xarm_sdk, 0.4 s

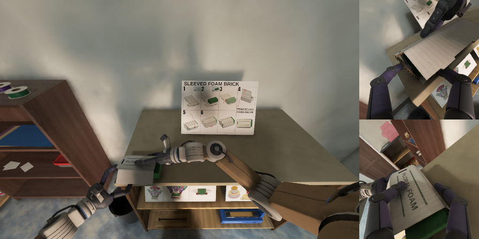R 483 -15 57, 49 77 -42, 57 -64 -51, 62, tips 0 -38 146, 0 41 146. L 464 69 24, 61 -78 -18, -78 -54 -31, 65, tips 0 40 146, 0 -41 146. Base. Camera 101 -31 549, 73 -29 -62, -36 -93 0
right.set_servo_cartesian([482.8, -14.6, 57.1, -129.1, -48.5, -1.2])
right.set_gripper_position(419)
right.move_thumb(0.0, -37.8, 146.3)
right.move_index(0.0, 40.9, 146.4)
left.set_servo_cartesian([464.1, 68.8, 24.1, -119.2, -69.0, -114.4])
left.set_gripper_position(440)
left.move_thumb(0.0, 40.4, 145.6)
left.move_index(0.0, -41.5, 146.5)
base.move(0.0, 0.0, 0.0)

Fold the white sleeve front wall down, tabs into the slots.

right.set_servo_cartesian([486.4, -16.5, 53.2, -129.6, -48.7, -0.9])
right.set_gripper_position(410)
right.move_thumb(0.0, -36.9, 145.9)
right.move_index(0.0, 41.5, 146.3)
left.set_servo_cartesian([465.7, 67.1, 18.8, -118.3, -67.3, -120.0])
left.set_gripper_position(454)
left.move_thumb(0.0, 44.3, 146.1)
left.move_index(0.0, -41.4, 146.5)
